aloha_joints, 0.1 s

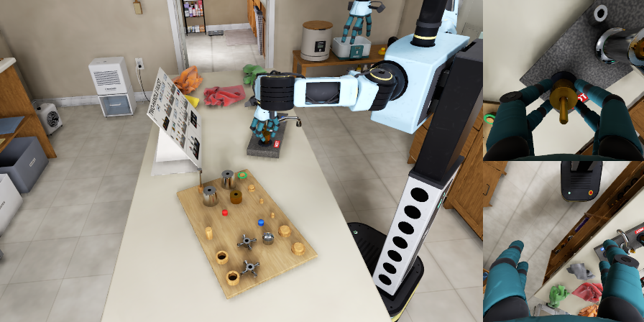R joints -21 133 52 114 -44 92 142, 363 -193 369, 0 0 -100, 0 100 0, 112, tips 19 -66 131, 19 66 131, -19 66 131, -19 -66 131. L joints 100 57 -116 107 90 -72 127, 455 256 74, 0 0 -100, -19 -98 0, 30, tips 19 23 131, 19 -23 131, -19 -23 131, -19 23 131. Torso joints 725. Base. Camera -259 1073 767, 58 -55 -61, -71 -70 -4
[1.749, 0.998, -2.026, 1.862, 1.579, -1.251, 2.218, 0.27, 0.019, 0.023, 0.131, 0.019, -0.023, 0.131, -0.019, -0.023, 0.131, -0.019, 0.023, 0.131, -0.362, 2.324, 0.914, 1.983, -0.772, 1.609, 2.481, 1.00, 0.019, -0.066, 0.131, 0.019, 0.066, 0.131, -0.019, 0.066, 0.131, -0.019, -0.066, 0.131, 0.725, 0.000, 0.000, 0.000]

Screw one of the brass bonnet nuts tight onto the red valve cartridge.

[1.742, 0.997, -2.021, 1.861, 1.576, -1.249, 2.826, 0.19, 0.019, 0.019, 0.131, 0.019, -0.019, 0.132, -0.019, -0.017, 0.131, -0.019, 0.019, 0.131, -0.363, 2.323, 0.913, 1.986, -0.773, 1.607, 2.481, 1.00, 0.019, -0.066, 0.131, 0.019, 0.066, 0.131, -0.019, 0.066, 0.131, -0.019, -0.066, 0.131, 0.725, 0.000, 0.000, 0.000]
